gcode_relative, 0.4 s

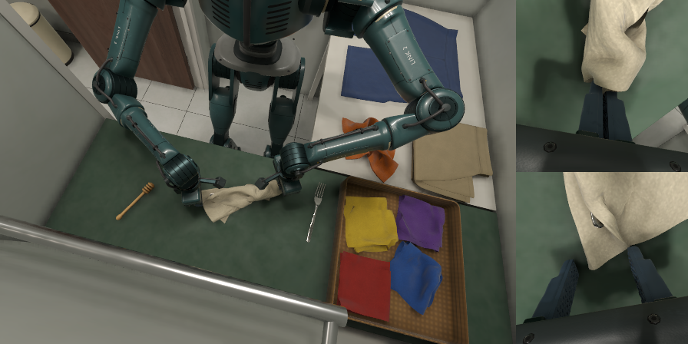R 467 -99 798, 1 0 -100, 94 33 1, 53. L 394 157 817, -1 0 -100, -91 -42 1, 2. Base. Camera 638 89 1530, -36 -2 -93, -17 99 5

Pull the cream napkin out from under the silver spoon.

T1 G91 G1 X0.0 Y-0.2 Z-4.8
T2 G91 G1 X0.0 Y0.0 Z0.0 A0.0 B0.0 C0.0 S0.0
